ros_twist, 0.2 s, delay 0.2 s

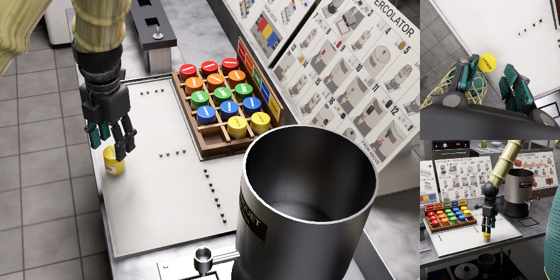R 544 52 98, 1 0 -100, 36 -93 0, 54. Camera 232 -666 842, 45 56 -69, 80 -60 2

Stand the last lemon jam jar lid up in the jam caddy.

twist: {linear: {x: -0.009, y: 0.005, z: -0.016}, angular: {x: 0.00, y: 0.00, z: 0.00}}
gripper: {position: 0.054}
